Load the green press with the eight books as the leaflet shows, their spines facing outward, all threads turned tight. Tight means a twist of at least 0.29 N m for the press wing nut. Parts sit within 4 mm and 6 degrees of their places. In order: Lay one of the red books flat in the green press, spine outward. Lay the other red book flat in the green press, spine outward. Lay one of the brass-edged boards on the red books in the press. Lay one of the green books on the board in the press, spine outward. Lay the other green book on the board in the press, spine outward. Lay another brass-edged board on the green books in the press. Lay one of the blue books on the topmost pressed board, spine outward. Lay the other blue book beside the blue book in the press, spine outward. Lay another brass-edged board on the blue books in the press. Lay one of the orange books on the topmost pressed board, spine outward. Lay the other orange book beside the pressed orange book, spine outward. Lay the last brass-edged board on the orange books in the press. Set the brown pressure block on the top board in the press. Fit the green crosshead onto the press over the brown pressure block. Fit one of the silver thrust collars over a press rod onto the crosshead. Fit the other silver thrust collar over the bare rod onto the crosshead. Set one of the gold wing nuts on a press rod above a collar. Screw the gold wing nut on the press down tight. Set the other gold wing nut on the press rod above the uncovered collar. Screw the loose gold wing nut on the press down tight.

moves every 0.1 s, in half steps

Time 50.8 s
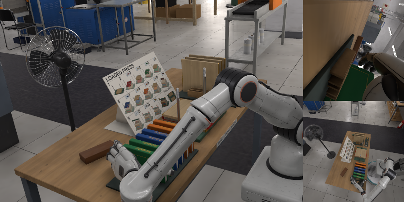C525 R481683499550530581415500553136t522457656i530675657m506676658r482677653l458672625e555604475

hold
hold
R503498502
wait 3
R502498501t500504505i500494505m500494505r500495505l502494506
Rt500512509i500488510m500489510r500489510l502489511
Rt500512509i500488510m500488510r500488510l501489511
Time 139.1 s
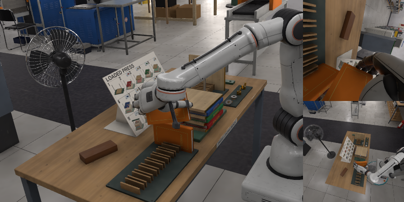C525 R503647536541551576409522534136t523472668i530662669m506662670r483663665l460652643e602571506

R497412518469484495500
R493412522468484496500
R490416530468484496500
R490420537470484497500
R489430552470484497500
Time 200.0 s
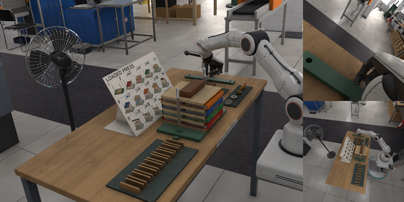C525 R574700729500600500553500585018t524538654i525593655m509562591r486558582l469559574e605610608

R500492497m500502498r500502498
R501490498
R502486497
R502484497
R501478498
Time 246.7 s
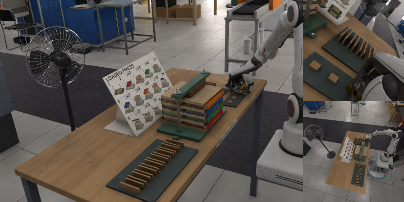C525 R604697666500600500416500554007t525544654i526583656m509562590r486559581l469559573e637573567

Rt501509497i501490496m500502498r500502498l500501498
R500496497
R498478496500496500500
R492454494499490502500t500508498i501492496r499501499
R477430488499482504500
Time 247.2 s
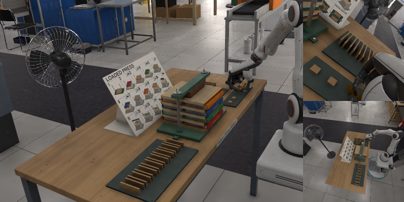C525 R603692665499600500414499551008t524544654i525583657m509564589r486560579l469560572e637573565

R461420479501474506500t501509497i502491495
R449420472501470506500i502490495r500501500
R441420472499468504500
R441420472499468504500
R443420473499468504500
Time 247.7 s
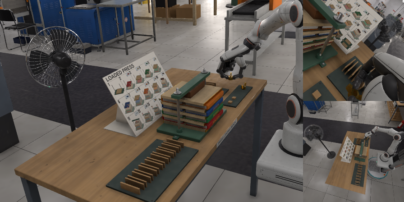C525 R588669658495600501403495523008t524544654i526583657m509564589r486561579l469560572e636571558

R443418473499468504500
R445418474500468503500
R445416474499466502500
R443418473499466502500
R443422470498468499500
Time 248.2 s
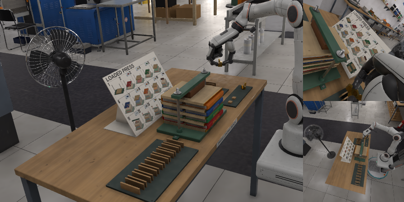C525 R573647651494600501400494492008t524544654i526583657m509564589r486561579l469560572e634571558

R439426465500468497500
R432432460500468497500
R429446455498468496500
R426472448498468496500
R431496449498470496500
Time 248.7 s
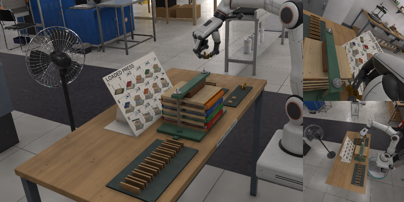C525 R554635639499600500407499463008t524544654i526583657m509564589r486561579l469560572e629572561

R451520462498476496500
R475532479498484499500
R492524491499492502500
hold
hold
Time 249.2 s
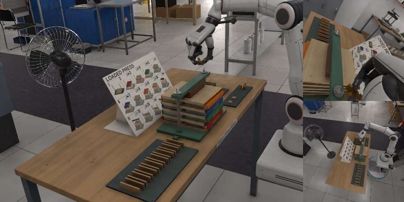C525 R549640635500600500411500454008t524544654i526583657m509564589r486561579l469560572e625573564

hold
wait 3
R503496500
hold
hold
hold
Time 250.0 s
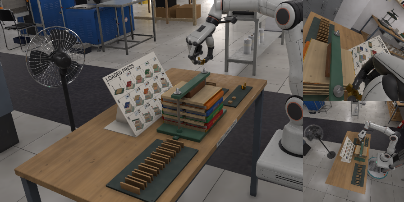C525 R549639635500600500411500454008t524544654i526583657m509564589r486561579l469560572e625573564

R506500485499500504500
R511502471500500507500
R515502466501500508500
R513502469498500509500
R510506480498500506500
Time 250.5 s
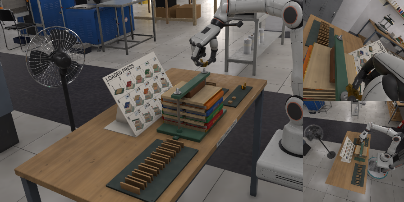C525 R551640629494600500411494454008t524544654i526583657m509564589r486561579l469560572e629571557

R506510492
R502514497
R501516498
R501518498
R500524500500502500500
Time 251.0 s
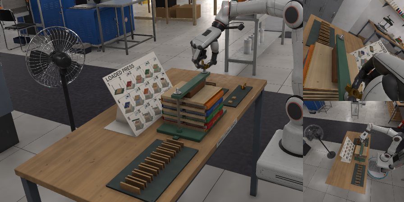C525 R552643628492600500411493454009t525543654i526582656m509564589r486561579l469560572e630571556

R500522500498512499500
R500514500498520499500
R503502500500528500500
R503498500502534501500
R503498500502536501500
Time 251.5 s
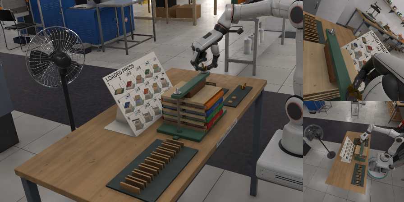C525 R552646628493600500404493473008t524544654i526582657m509564589r486561579l469560572e633570550

R503498500502534501500
R503498500502528501500
R503498500502520501500
R503498500500512500500
hold
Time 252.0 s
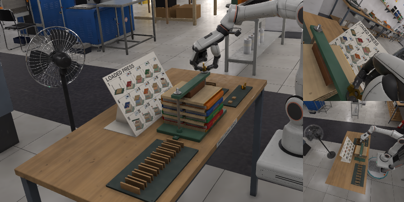C525 R552646628493600502400493496008t523544655i526583657m509564589r486561579l469560572e636570543

R503498500503500500500
hold
hold
R504498501t501507498i501492496
Rt500502500i500497499
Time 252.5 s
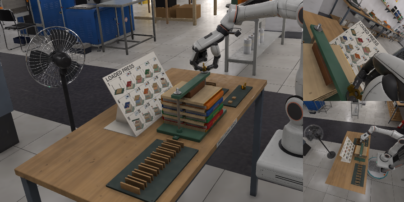C525 R552646628494600503400494495008t523544655i525583657m509564589r486561579l469560572e637570542

R506496502t500499500i500501500
R507494500498500499500t500498500
R510490503t500497500i500502500
R513486502498500496500t500497500i500501499
R516480502t500495500i499505498m500499503r500499502l500499502
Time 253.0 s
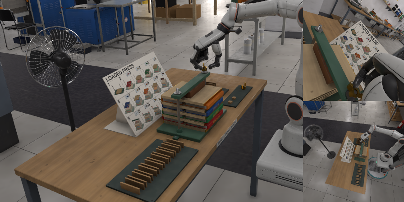C525 R554644628496600501400496496014t523541655i525590659m509564589r486561579l469560572e637570542

R518478503498500496500t500491500i499510497m500499508r500500505
R519478504498500493500t498487507i498515499m500497510r500498505l500498505
R518480503t496487515i497519511m500499510r500497509l501497508
R512486501498498496500t499487518i498513520m500500508l501499505
R507490500t502488514r500501505l501500502
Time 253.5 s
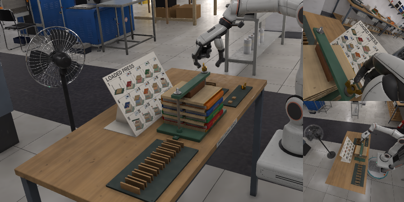C525 R557639629499600500400499495042t520524669i521613670m509561602r486558589l469556580e637570543

R506494509t502494507m500500503r500500503l501500502
R509498519498502499500i500502503r500500503l500500502
R517500527l500500502
R527500530i500502501r500499502l500500502
R544500518500502500500
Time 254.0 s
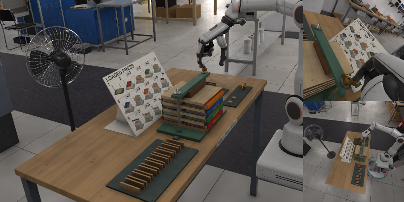C525 R562639635499600499400499496050t522518676i521617678m509561605r486557594l469557583e635570546

R554500498t499499500l501499501
R550500472501502498500l501499501
R533498452501502498500i500495500
R505498442i501494500
R479498445498500499500
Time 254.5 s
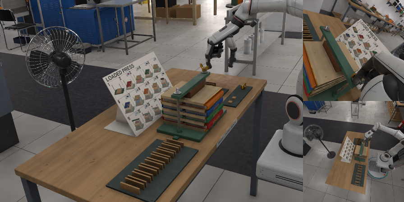C525 R570639625499600500400499498048t521517676i520613678m509561605r486557594l470556584e640570535

R456500462498500499500i502498500
R442500487
R445500517500502500500i501503500
R460500540i500504500
R488500553499502502500i499505500
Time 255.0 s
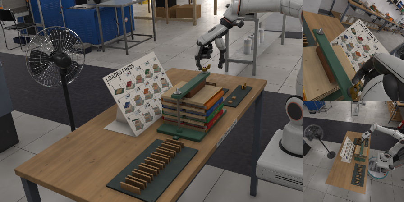C525 R558639626500600499400500499048t521517676i523612678m509561605r486557594l470556584e638570540

R515500553i499505500
R540500540502502501500
R556500519502504501500i499501500
R557500490
R546500464i499495500
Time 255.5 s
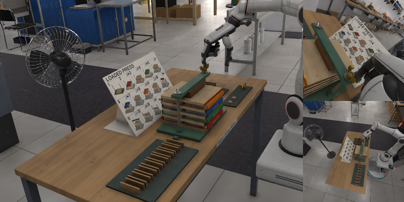C525 R569639632499600499400499502053t521517676i520621678m509561605r486557594l470556584e637570542

R522500447501502498500i499493500
R496498438500502497500i501493500
R470498450i502494500
R449500468498500499500i503497500
R441502499
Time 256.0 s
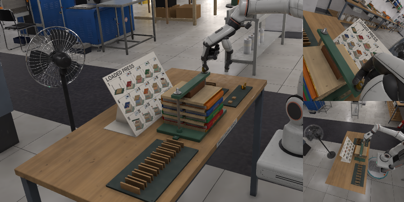C525 R563639621500600499400500504047t521517676i522610678m509561605r486557594l470556584e642570532

R448500526i501503500
R473500547499502502500i500504500
R497500555i500505500
R526500549502502501500i499505500
R548500533502504501500i499504500
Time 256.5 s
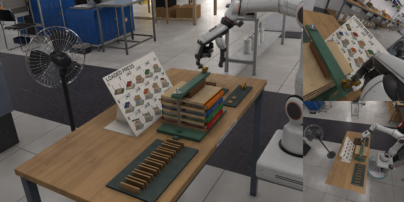C525 R560640632500600498400500504050t521517676i523616678m509562605r486557594l470556584e637570543

R558500506
R555500479i499498500
R536500457501502498500i499495501
R513500442i500493501
R483500443500502497500i501493501
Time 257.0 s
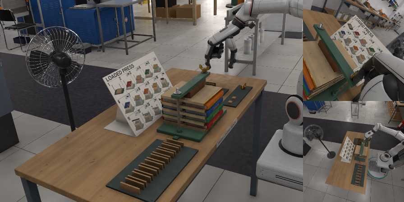C525 R570640625499600500400499508050t521517676i519616678m509561605r486557594l470556584e641570532

R460500453i502494500
R446500482i502498500
R444500509498500499500i502502500
R460500535i501504500
R479500552500502503500i500505500
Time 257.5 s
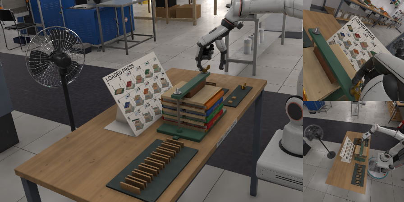C525 R558640626501600499400501509047t521517676i523611678m509561605r486557594l470556584e640570536

R509500556i499505500
R534500545i499505499
R552500521502504501500
R558500496i499499499
R547498470i499496500
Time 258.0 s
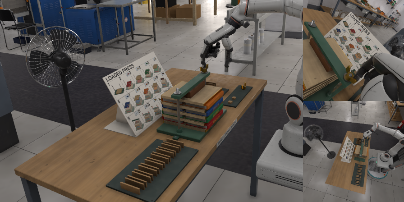C525 R567640632499600499401499511052t521517676i522621677m509561605r486557594l470556584e639570538

R528498451i499494500
R500498443500502497500i500493501
R476500445i501494501
R456500465498500499500i502495501
R444500491i502499500
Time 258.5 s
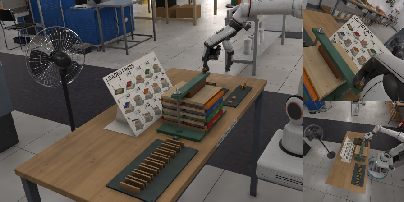C525 R566640620500600500401500513047t521517676i520611678m509561605r486557594l470556584e644571528

R449502522498502499500i501502500
R464500543i501504500
R491500553i500506500
R518500553500502503500i500506500
R543500536i499506500
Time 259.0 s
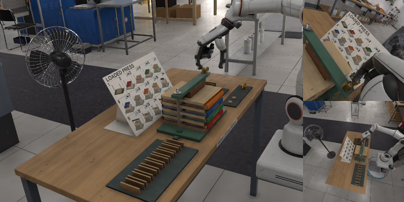C525 R560640631500600498401501514050t521517676i523617678m509562605r486557594l470556584e638570539

R555500516502504501500i498502500
R552500491i498498500
R542500474i498493500
R527500467501502498500i499489500
R514500468i502485500
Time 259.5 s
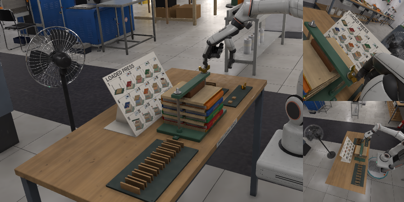C525 R570640628499600500401499517055t521517676i517625677m509561605r486557594l470556584e641570532

R506500475i504483500
Ri505483500
hold
Ri504492501
Ri503497501
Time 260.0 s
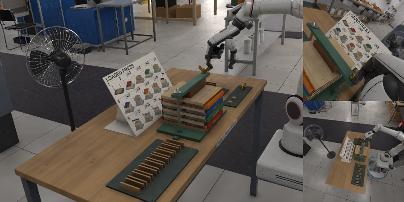C525 R570640626500600500401500517046t521517676i521608678m509561605r486557594l470556584e642570530

Ri503499501
R500502493i502501500
R499502487i502502500
R497502483i501503500
R496500485i501504500
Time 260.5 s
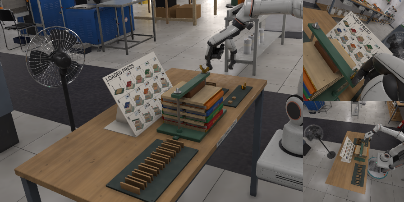C525 R570640625500600499401500517047t521517676i522610678m509561605r486557594l470556584e642570529

R497500488i501504500
Ri501505500
Ri501505501
Ri501505501
Ri500506500
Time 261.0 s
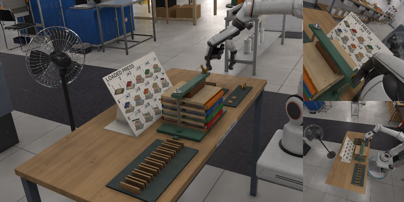C525 R570640624500600499401500516048t521517676i522613678m509561605r486557594l470556584e643571528

hold
Ri500506500
hold
R496500495i500507500
R493500490
R492500487
R491500486i501509500
R489500487i502509500
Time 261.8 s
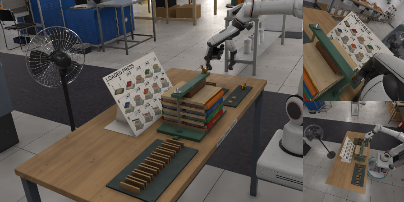C525 R570640623500600500402500517048t521517676i520611678m509561605r486557594l470556584e643571527

Ri503510500
Ri503512500
Ri504513501
hold
Ri504514501
Ri505514500
Ri505515500
R488500486
R485500484i505516500
R483500483
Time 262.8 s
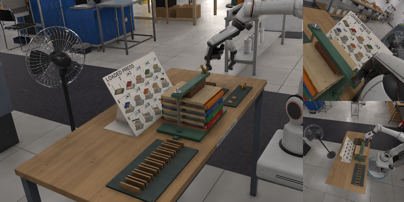C525 R570640623500600500402500518048t521517676i521611678m509561605r486557594l470556584e644571527

R481502481i505518499
R481502481
Ri505520499
Ri506522500
R484500481i506524500
Ri506525500
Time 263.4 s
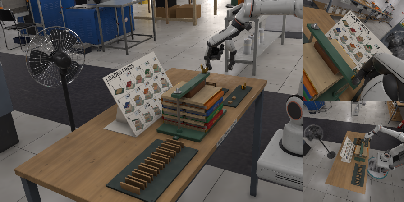C525 R569640623500600500402500519047t521517676i521610678m509561605r486557594l470556584e644571526

Ri507525499
Ri507526499
Rt500501500i506521499
R487500488t500506495i501501489
R495496496t501511487i502492479
R502482504t501511482i502491481
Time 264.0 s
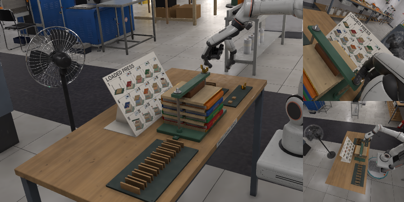C525 R568639622500600499402500518034t522527668i522604662m509562605r486557594l470556584e643571527

R512468511t500504490i501495491
R515466516t501503491i501495498
R521478523498500499500t502507494i500501500
R530506540498504499500t501506495i500497499
R540536557500506497500t501503498
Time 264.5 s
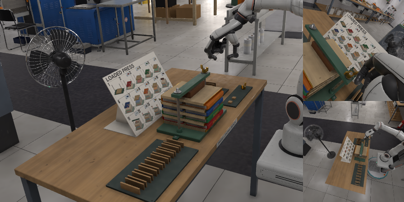C525 R575636630500600499402500518023t524536655i523599657m509561605r486557594l470556584e641570531

R547556567498508496500t500501500
R550560567500510497500i500499500
R553558566501512498500
R555558568501512498500
R555558568502512497500
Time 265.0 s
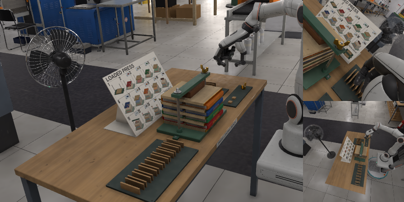C525 R589652649501600497404502527022t524536655i524598656m509561605r486557594l470556584e637570544

R555556568502514497500
R556556566502516497500
R556556566503516500500
R557556564504518501500
R557556564506518499500
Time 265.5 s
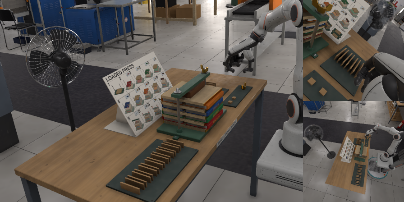C525 R604667667501600497409502541022t524536655i524598656m509561605r486557594l470556584e637572559

R555554563506520499500
R556556566504522501500
R555554563504520501500
R554556562506520499500
R545552550506518499500
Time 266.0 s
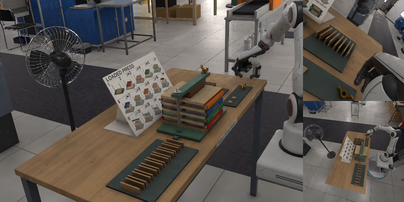C525 R619683684500600498418501557022t524536655i524598656m509561605r486557594l470556584e640576575

R531544533504512501500
R515526516504506501500
R504512505504504498500
hold
R500496497
